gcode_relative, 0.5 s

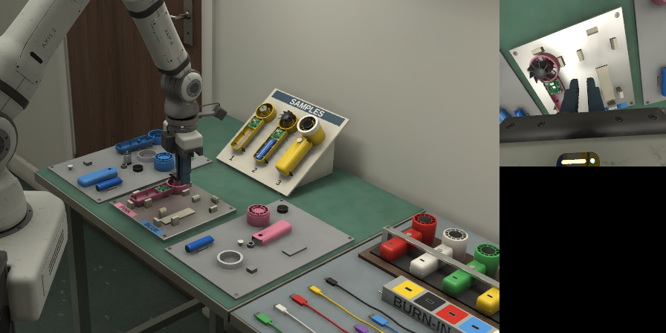R 415 -329 77, 0 0 -100, -88 -47 0, 12. Base. Camera -1230 -451 942, 89 -1 -45, 0 -100 2

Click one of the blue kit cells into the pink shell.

G91 G1 X-114.9 Y-30.9 Z-15.3 A-0.2 B0.1 C10.6 S31.0
